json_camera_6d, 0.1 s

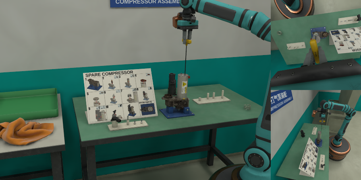R 292 -275 1604, 0 94 33, -93 12 -35, 17. Camera 1444, 0 -95 -32
{"arm": {"position": [0.292, -0.275, 1.604], "rotation": [0.374, 0.306, -0.875, -0.927, 0.123, -0.354], "gripper": 0.017}}

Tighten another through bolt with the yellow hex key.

{"arm": {"position": [0.293, -0.271, 1.605], "rotation": [0.373, 0.306, -0.876, -0.928, 0.123, -0.353], "gripper": 0.000}}
